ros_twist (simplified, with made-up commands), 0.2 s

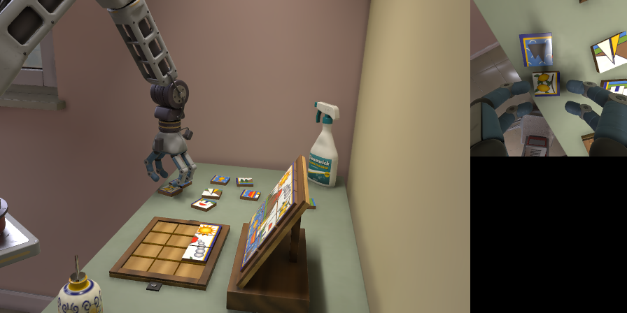R 815 34 807, -1 0 -100, 20 -98 0, 50, tips 18 -33 132, 18 33 132, -18 33 132, -18 -33 132. Base. Camera 142 -841 1242, 69 65 -31, 69 -72 4

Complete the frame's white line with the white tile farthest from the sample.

twist: {linear: {x: 0.011, y: 0.019, z: -0.011}, angular: {x: 0.01, y: -0.02, z: 0.05}}
gripper: {position: 0.051}
thumb: {thumb_x: 0.000, thumb_y: 0.000, thumb_z: 0.000}
index: {index_x: 0.000, index_y: 0.000, index_z: 0.000}
middle: {middle_x: 0.000, middle_y: 0.000, middle_z: 0.000}
ring: {ring_x: 0.000, ring_y: 0.000, ring_z: 0.000}
cmd_vel: {linear: {x: 0.000, y: 0.000}, angular: {z: 0.00}}
